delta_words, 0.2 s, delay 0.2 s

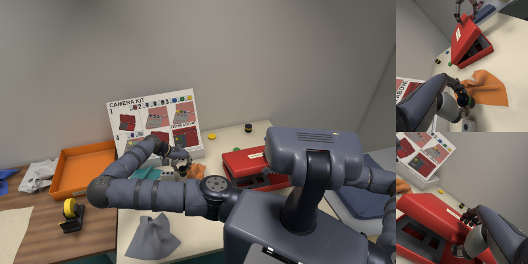R 248 823 742, -7 94 33, -19 -34 92, 59, tips 15 10 124, 21 84 125, 4 84 125, -13 85 121, -27 87 109. L -131 872 780, 0 100 1, -90 1 -43, 27, tips 15 -25 124, 24 -66 125, 7 -67 125, -10 -43 56, -22 -42 51. Base. Camera 977, -4 64 76, 100 7 0

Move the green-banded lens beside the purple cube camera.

R right 0 close 2t500502501i500500500m500500500r500500500l500500500 L left 51 down 13 near 43 cw 8 close 15t501486496i499506499m500507498r500501500l500500500 B500500500
